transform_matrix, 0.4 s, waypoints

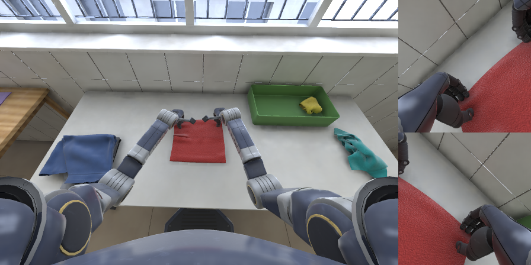R 601 -103 797, 4 1 -100, 99 12 4, 24, tips 14 26 124, 21 66 125, 4 66 125, -12 65 122, -28 68 109. L 590 106 797, 4 0 -100, -99 10 -4, 24, tips 15 -27 124, 21 -65 125, 4 -65 125, -12 -66 122, -27 -68 109. Base. Head 0 58. Camera 100 0 1486, 53 0 -85, 0 -100 0
right matrix: -0.115 0.993 0.038 0.601 0.993 0.115 0.010 -0.103 0.006 0.039 -0.999 0.797; gripper: 0.024; thumb: 0.014 0.026 0.124; index: 0.021 0.066 0.125; middle: 0.004 0.066 0.125; ring: -0.012 0.065 0.122; little: -0.028 0.068 0.109
left matrix: -0.099 -0.994 0.043 0.590 -0.995 0.099 -0.005 0.106 0.001 -0.043 -0.999 0.797; gripper: 0.024; thumb: 0.015 -0.027 0.124; index: 0.021 -0.065 0.125; middle: 0.004 -0.065 0.125; ring: -0.012 -0.066 0.122; little: -0.027 -0.068 0.109
base: 0.000 0.000 0.000
head: 0.000 1.011

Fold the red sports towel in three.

right matrix: -0.115 0.993 0.037 0.593 0.993 0.115 0.009 -0.104 0.005 0.037 -0.999 0.793; gripper: 0.013; thumb: 0.015 0.032 0.124; index: 0.021 0.059 0.125; middle: 0.004 0.058 0.125; ring: -0.012 0.055 0.122; little: -0.028 0.059 0.109
left matrix: -0.099 -0.994 0.041 0.583 -0.995 0.099 -0.003 0.106 -0.001 -0.041 -0.999 0.793; gripper: 0.012; thumb: 0.015 -0.032 0.124; index: 0.021 -0.059 0.125; middle: 0.004 -0.057 0.125; ring: -0.013 -0.058 0.122; little: -0.028 -0.059 0.109
head: 0.010 1.013
